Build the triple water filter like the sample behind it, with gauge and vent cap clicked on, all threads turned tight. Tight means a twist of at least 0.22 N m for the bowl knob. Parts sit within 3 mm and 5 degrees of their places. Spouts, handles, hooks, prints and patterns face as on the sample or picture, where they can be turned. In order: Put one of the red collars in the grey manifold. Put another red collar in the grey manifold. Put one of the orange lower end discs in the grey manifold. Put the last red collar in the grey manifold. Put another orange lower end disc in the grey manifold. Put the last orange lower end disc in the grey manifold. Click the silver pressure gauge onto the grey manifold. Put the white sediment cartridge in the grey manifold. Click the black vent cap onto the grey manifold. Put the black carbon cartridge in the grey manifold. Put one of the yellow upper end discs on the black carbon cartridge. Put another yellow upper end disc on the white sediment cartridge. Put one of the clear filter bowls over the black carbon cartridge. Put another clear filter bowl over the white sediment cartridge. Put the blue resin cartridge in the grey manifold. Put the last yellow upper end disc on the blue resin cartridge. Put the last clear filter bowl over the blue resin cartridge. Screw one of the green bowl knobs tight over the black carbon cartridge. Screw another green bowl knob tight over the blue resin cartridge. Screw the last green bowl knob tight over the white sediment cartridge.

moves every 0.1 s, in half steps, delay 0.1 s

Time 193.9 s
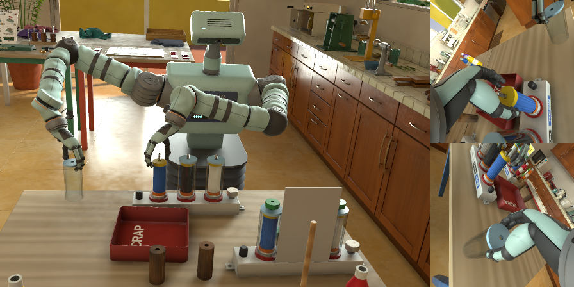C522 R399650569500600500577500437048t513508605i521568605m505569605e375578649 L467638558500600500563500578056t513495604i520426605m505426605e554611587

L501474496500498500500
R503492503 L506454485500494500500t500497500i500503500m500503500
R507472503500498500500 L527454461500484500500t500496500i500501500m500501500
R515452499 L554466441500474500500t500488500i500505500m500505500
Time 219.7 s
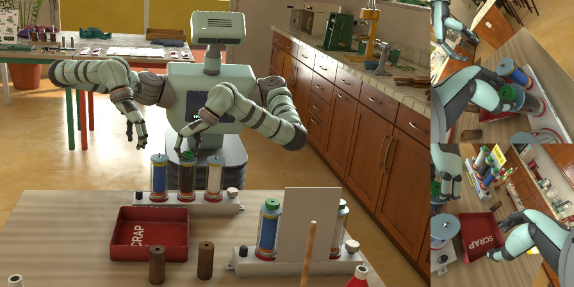C522 R452617542501600500561500421048t513509604i520570605m505569606e383588608 L489633561501600500595499530026t515481604i519441605m504443605e571624589

L502496505500562500500t499469488e473508498
L502496505499542502500
Lt497472489i499518494m501512495
L502496505500504500500t496473490i499517495m501511496
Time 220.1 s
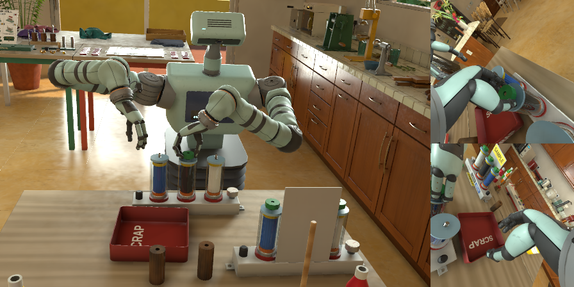C522 R452617542501600500561500421048t513509604i520570605m505569606e383588608 L489633561500600500600500501026t517481604i519441605m503443605e567625589

Lt495474491
L503496503500500500500t495475491m501510496
Lt494475491
Li499517495
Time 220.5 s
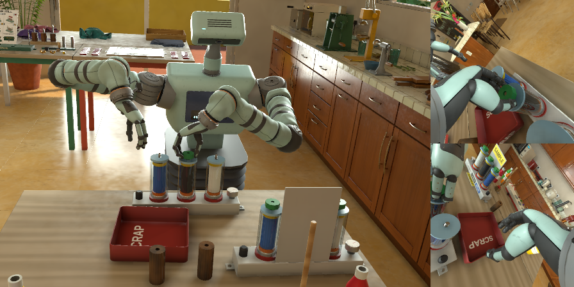C522 R452617542501600500561500421048t513509604i520570605m505569606e383588608 L489633561500600500600500501027t517481604i519441606m504443605e567625589

hold
L503496503500500500500
Lt493475491
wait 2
Lt492475491m501510496
Lt495486496i499509498m501506498
Lt500499500i500501500m500501500
Lt500501500i500499500m500499500
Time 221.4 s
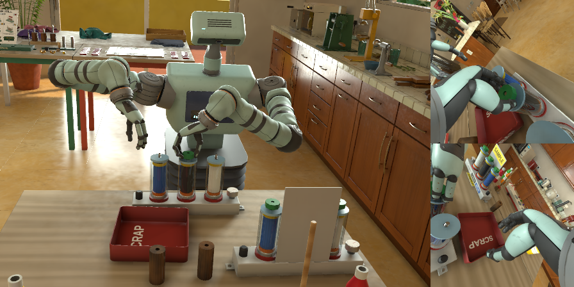C522 R452617542501600500561500421048t513509604i520570605m505569606e383588608 L489633561500600500600500502028t516482604i519440606m504442605e567625589

Lt500501500i500499500m500499500
Lt500502500i500498500m500498500
Lt500502500i500498500m500498500
Lt498507500i500494500m500493500
L501498503t497505500m501492500
